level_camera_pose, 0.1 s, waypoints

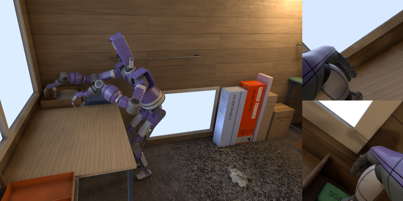R -907 737 1734, -20 98 -6, -94 -21 -26, 56, tips 15 11 124, 21 82 126, 4 82 125, -12 82 121. L -518 644 1351, -35 93 -13, 87 37 32, 31, tips 15 -24 124, 21 -70 125, 4 -70 125, -13 -70 121. Base. Camera 837, 1 40 92, 100 -2 0
R273684683480598494406479474056t500500500i500500500m500500500r500500500 L371661588465593487587537532031t500500500i500500500m500500500r500500500 B500500500

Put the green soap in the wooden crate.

R274677684479597494406478474056i500501500 L371661588465593487587537533032m500499500
